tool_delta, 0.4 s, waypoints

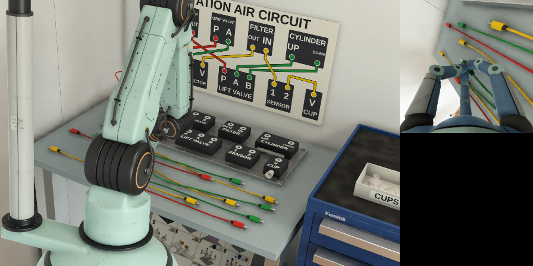R -179 875 1462, -63 60 50, 48 80 -35, 2, tips 0 -6 141, 11 2 143, -11 1 143. Base. Camera 934, 3 49 87, 100 -6 0

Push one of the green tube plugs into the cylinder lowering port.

R571511433473491477508t500512492i475490482m525490482 B500500500
